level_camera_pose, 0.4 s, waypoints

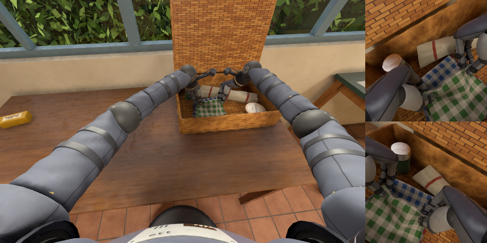R 207 527 562, -22 92 -31, -24 26 94, 1, tips 16 34 125, 21 50 125, 3 51 126, -13 47 121, -27 86 109. L 94 528 549, 28 92 -26, -3 -26 -96, 0, tips 15 -36 125, 17 -51 125, 4 -50 126, -12 -46 120, -27 -88 110. Base. Head 0 52. Camera 595, 0 79 62, 100 0 0
R552632390478592469476526594001t500500500i500500500m500500500r500500500l500500500 L523632387528592474497474404000t500500500i500500500m500500500r500500500l500500500 B500500500 E500500

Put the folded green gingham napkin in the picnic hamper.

R551633396478593469477526594000t500511496i499491496m501495497r500499500l499500500 L523633392528592474497474403000t503477491i503515494m500508496l500499500
